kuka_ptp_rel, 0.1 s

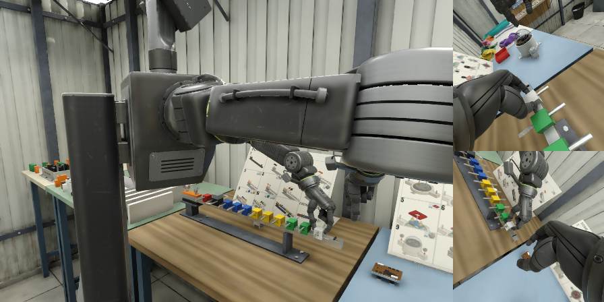R joints 101 83 -113 128 89 -43 -8, 414 -249 214, 0 0 -100, 64 77 0, 20, tips 12 17 105, 12 62 105, 6 36 62, -8 34 55, -18 33 49. L joints 79 13 -105 88 84 -35 11, 449 -120 110, -18 -5 -98, -37 93 2, 7, tips 14 -29 103, 12 -58 104, 5 -38 53, -9 -36 47, -18 -35 43. Torso joints 832. Base. Camera -86 -640 454, 42 89 -17, 90 -43 -1

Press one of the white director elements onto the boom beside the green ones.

R: GRIP(19.2)
L: PTP_REL {A1 -0.07, A2 -0.22, A3 0.03, A4 -0.26, A5 0.04, A6 -0.02, A7 -0.06}
L: GRIP(0.0)
L: SET_thumb({thumb_x -2.2, thumb_y 13.0, thumb_z 10.0})
L: SET_index({index_x -4.1, index_y -15.7, index_z 12.5})
